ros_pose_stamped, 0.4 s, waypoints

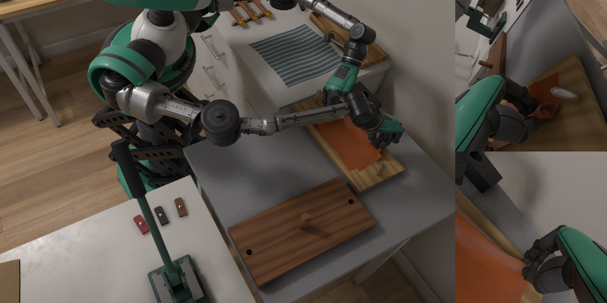R 763 -19 932, 24 -12 -96, 60 80 5, 0, tips 16 43 123, 24 54 125, 6 53 124, -10 43 56, -22 41 51. L 611 71 932, 24 -15 -96, 39 92 -4, 0, tips 16 -41 123, 24 -56 125, 5 -53 124, -10 -43 56, -22 -42 51. Base. Camera 608 -748 1784, -22 52 -82, 92 40 0
right_pose: {position: {x: 0.7626, y: -0.0186, z: 0.9319}, orientation: {x: 0.319, y: 0.938, z: -0.018, w: 0.136}}
right_gripper: {position: 0.0000}
right_thumb: {thumb_x: 0.0161, thumb_y: 0.0429, thumb_z: 0.1227}
right_index: {index_x: 0.0235, index_y: 0.0545, index_z: 0.1251}
right_middle: {middle_x: 0.0061, middle_y: 0.0534, middle_z: 0.1242}
right_ring: {ring_x: -0.0098, ring_y: 0.0427, ring_z: 0.0559}
right_little: {little_x: -0.0218, little_y: 0.0415, little_z: 0.0512}
left_pose: {position: {x: 0.6107, y: 0.0712, z: 0.9318}, orientation: {x: 0.195, y: 0.970, z: -0.048, w: 0.135}}
left_gripper: {position: 0.0000}
left_thumb: {thumb_x: 0.0158, thumb_y: -0.0409, thumb_z: 0.1228}
left_index: {index_x: 0.0236, index_y: -0.0557, index_z: 0.1245}
left_middle: {middle_x: 0.0051, middle_y: -0.0529, middle_z: 0.1241}
left_ring: {ring_x: -0.0103, ring_y: -0.0426, ring_z: 0.0562}
left_little: {little_x: -0.0222, little_y: -0.0417, little_z: 0.0512}
base: {forward: 0.0000, left: 0.0000, turn_left: 0.000}

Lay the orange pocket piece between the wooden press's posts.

right_pose: {position: {x: 0.7654, y: -0.0151, z: 0.9300}, orientation: {x: 0.320, y: 0.937, z: -0.014, w: 0.140}}
right_thumb: {thumb_x: 0.0171, thumb_y: 0.0576, thumb_z: 0.1167}
right_index: {index_x: 0.0217, index_y: 0.0461, index_z: 0.1218}
right_middle: {middle_x: 0.0056, middle_y: 0.0467, middle_z: 0.1209}
right_ring: {ring_x: -0.0099, ring_y: 0.0425, ring_z: 0.0559}
right_little: {little_x: -0.0214, little_y: 0.0415, little_z: 0.0519}
left_pose: {position: {x: 0.6131, y: 0.0743, z: 0.9292}, orientation: {x: 0.195, y: 0.970, z: -0.046, w: 0.135}}
left_thumb: {thumb_x: 0.0176, thumb_y: -0.0551, thumb_z: 0.1170}
left_index: {index_x: 0.0220, index_y: -0.0481, index_z: 0.1216}
left_middle: {middle_x: 0.0051, middle_y: -0.0453, middle_z: 0.1202}
left_ring: {ring_x: -0.0104, ring_y: -0.0428, ring_z: 0.0560}
left_little: {little_x: -0.0216, little_y: -0.0418, little_z: 0.0518}
base: {forward: 0.0000, left: 0.0001, turn_left: 0.000}
